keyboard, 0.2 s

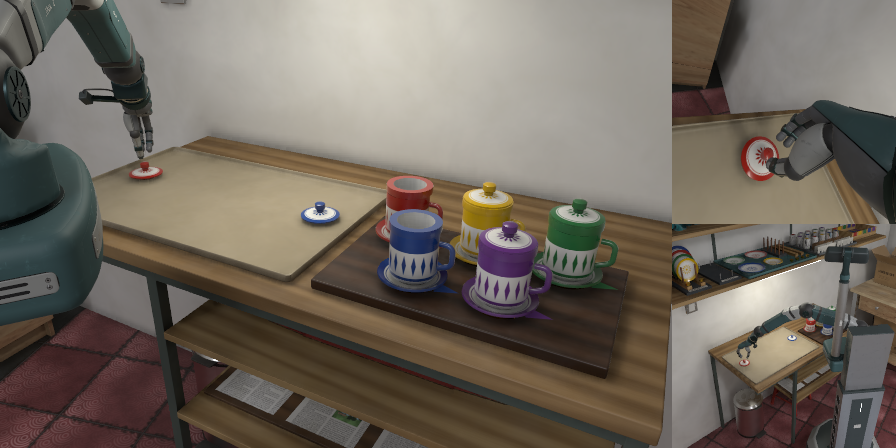R -442 413 1239, 0 100 -1, -12 1 99, 29, tips 15 25 124, 21 69 125, 4 69 125. Base. Camera 484, 0 44 90, 100 0 0

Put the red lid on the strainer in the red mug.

> a2 f1 w1
